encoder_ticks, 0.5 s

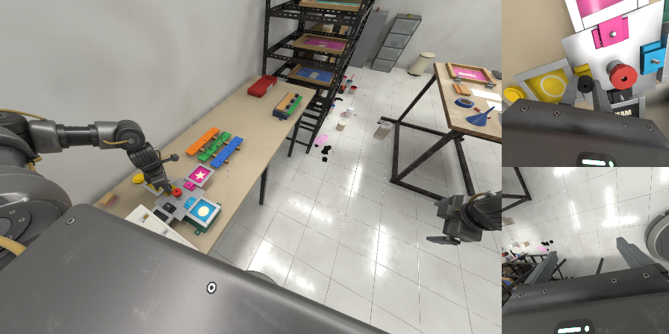R joints 103 63 -120 112 -65 -20 58, 505 -463 203, 31 -14 -94, -93 17 -33, 110. L joints 78 76 -107 112 -64 -13 -98, 356 497 102, 0 0 -100, -66 -75 0, 27. Torso joints 889. Base. Head 20 52. Camera 121 26 728, 58 21 -78, 34 -94 0
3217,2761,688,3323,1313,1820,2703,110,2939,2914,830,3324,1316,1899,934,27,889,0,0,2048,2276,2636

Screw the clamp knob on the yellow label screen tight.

3219,2762,688,3327,1312,1819,2705,110,2935,2918,834,3327,1317,1898,588,0,889,0,0,2048,2275,2636
